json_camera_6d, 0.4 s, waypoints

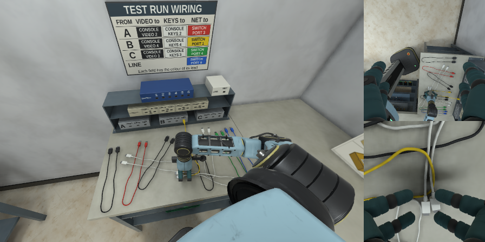R 15 239 639, 4 70 71, 0 71 -70, 26, tips 19 -21 109, 19 21 109, -19 21 110, -19 -21 109. L -494 -18 122, 0 71 71, -22 -69 69, 112, tips 19 66 131, 19 -66 131, -19 -66 131, -19 66 131. Base. Head -38 45. Camera 648, 0 -71 -71
{"right": {"position": [0.015, 0.239, 0.639], "rotation": [0.999, -0.030, -0.023, 0.005, 0.709, -0.705], "gripper": 0.026, "thumb": [0.019, -0.021, 0.109], "index": [0.019, 0.021, 0.109], "middle": [-0.019, 0.021, 0.110], "ring": [-0.019, -0.021, 0.109]}, "left": {"position": [-0.494, -0.018, 0.122], "rotation": [-0.975, 0.160, -0.156, -0.223, -0.691, 0.688], "gripper": 0.112, "thumb": [0.019, 0.066, 0.131], "index": [0.019, -0.066, 0.131], "middle": [-0.019, -0.066, 0.131], "ring": [-0.019, 0.066, 0.131]}, "base": [0.000, 0.000, 0.000], "head": [-0.664, 0.785]}

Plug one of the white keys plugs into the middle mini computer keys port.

{"right": {"position": [0.013, 0.246, 0.662], "rotation": [0.986, -0.165, 0.039, 0.145, 0.701, -0.699], "gripper": 0.024, "thumb": [0.019, -0.021, 0.109], "index": [0.019, 0.020, 0.109], "middle": [-0.019, 0.020, 0.110], "ring": [-0.019, -0.020, 0.109]}, "left": {"position": [-0.495, -0.018, 0.122], "rotation": [-0.975, 0.160, -0.156, -0.223, -0.691, 0.688], "gripper": 0.112, "thumb": [0.019, 0.066, 0.131], "index": [0.019, -0.066, 0.131], "middle": [-0.019, -0.066, 0.131], "ring": [-0.019, 0.066, 0.131]}, "base": [0.000, 0.000, 0.000], "head": [-0.663, 0.785]}
